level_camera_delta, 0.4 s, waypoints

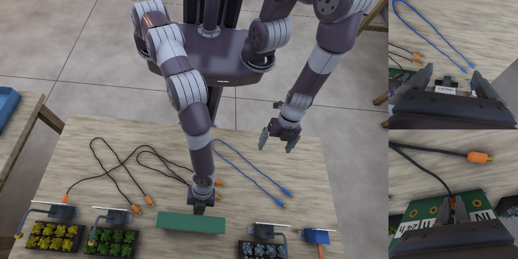R 51 832 78, -3 92 -38, 100 -1 -9, 14. L 334 707 291, -4 94 -34, 99 0 -11, 94. Base. Camera 891, 4 89 45, 100 -4 0

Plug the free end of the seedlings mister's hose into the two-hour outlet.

R498498484498501500486 L500500498500500500500 B501500500
